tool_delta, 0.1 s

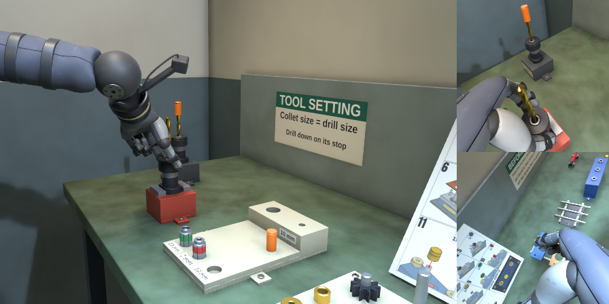R 295 -50 95, 32 66 68, 67 35 -65, 96, tips 15 -12 123, 21 106 124, 4 106 125, -13 107 122, -28 104 102. L -115 199 725, 39 91 13, 32 0 -95, 43, tips 26 -17 125, 23 -75 125, 4 -74 124, -9 -40 57, -22 -40 52. Camera 1169, 0 24 97, 100 -1 0

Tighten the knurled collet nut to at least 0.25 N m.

R500500500 L499500501514500467508t491503500i500497500m502495501r499501505l500501502
